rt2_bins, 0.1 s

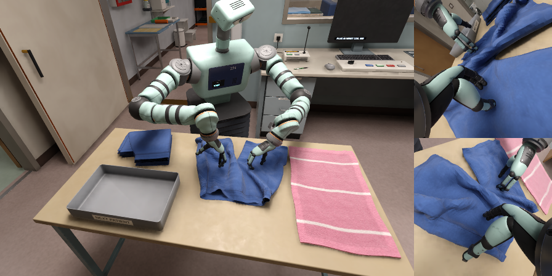R 521 -230 63, -21 -42 -88, 41 78 -47, 81, tips 13 -10 103, 18 88 105, 3 90 105. L 574 -46 14, 1 -4 -100, -9 100 -4, 35, tips 13 -15 104, 18 -63 105, 3 -63 105. Base. Camera 1143 -416 653, -77 22 -60, 32 95 -5

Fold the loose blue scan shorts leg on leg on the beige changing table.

0 128 128 128 128 128 128 0 128 128 128 128 128 128 128 128 128 128 128 127 128 128 128 144 128 128 128 128 128 128 128 128 128 128 128 128
